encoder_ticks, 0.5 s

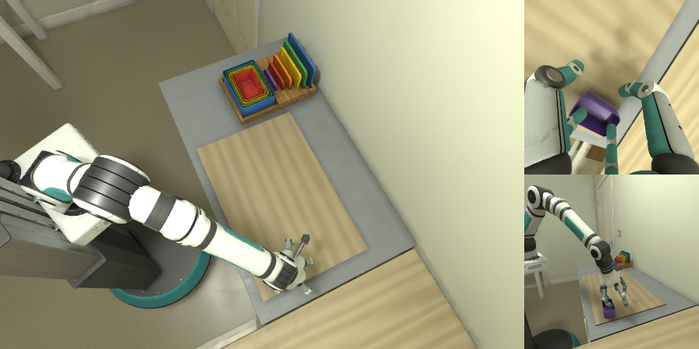R joints 67 44 88 16 38 54, 356 -579 90, 23 -11 -97, -67 -74 -8, 117, tips 0 -74 147, 29 -9 146, 44 61 147, -30 41 147, -49 -16 146. Torso joints 733. Base. Camera 227 -546 1104, 26 23 -94, 71 -71 2
2807,2548,3050,2232,2477,2666,117,0,-74,147,29,-9,146,44,61,147,-30,41,147,-49,-16,146,733,0,0,2048

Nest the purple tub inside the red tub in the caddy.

2808,2567,3050,2240,2459,2657,118,0,-74,147,29,-9,146,44,61,147,-30,42,147,-48,-16,147,733,0,0,2048
